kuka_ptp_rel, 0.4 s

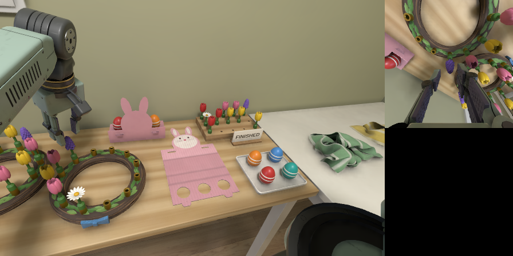R joints -50 103 75 95 88 94 123, 797 13 134, 26 4 -97, -17 99 -1, 35. Torso joints 552. Camera 311 132 455, 49 -66 -58, -77 -64 8

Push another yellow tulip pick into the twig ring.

PTP_REL {A1 4.98, A2 2.78, A3 -2.78, A4 5.16, A5 -3.37, A6 2.89, A7 -8.16}
